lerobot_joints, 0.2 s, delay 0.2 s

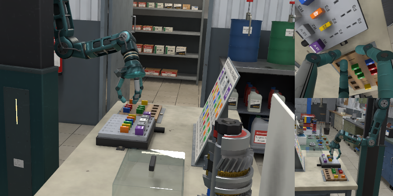R joints 85 5 103 -31 -80 -128, 59 -380 107, 1 -5 -100, 74 67 -3, 29, tips 0 -16 152, 32 18 152, -14 8 153. Torso joints 812. Base. Camera -1278 -896 480, 92 31 -25, 33 -94 5
{"j1.pos": 84.7, "j2.pos": 4.7, "j3.pos": 103.2, "j4.pos": -31.2, "j5.pos": -79.9, "j6.pos": -128.5, "grip.pos": 20, "thumb_x.pos": 0.0, "thumb_y.pos": -15.7, "thumb_z.pos": 152.1, "index_x.pos": 31.6, "index_y.pos": 18.3, "index_z.pos": 152.4, "middle_x.pos": -14.0, "middle_y.pos": 8.1, "middle_z.pos": 152.5, "t1.pos": 811.6, "forward.pos": 0.0, "left.pos": 0.0, "turn_left.pos": 0.0}

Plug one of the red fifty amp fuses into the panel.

{"j1.pos": 66.8, "j2.pos": 2.6, "j3.pos": 105.4, "j4.pos": -37.6, "j5.pos": -91.7, "j6.pos": -115.1, "grip.pos": 20, "thumb_x.pos": 0.0, "thumb_y.pos": -15.3, "thumb_z.pos": 152.0, "index_x.pos": 31.5, "index_y.pos": 18.3, "index_z.pos": 152.4, "middle_x.pos": -14.7, "middle_y.pos": 8.2, "middle_z.pos": 152.0, "t1.pos": 811.6, "forward.pos": 0.0, "left.pos": 0.0, "turn_left.pos": 0.0}
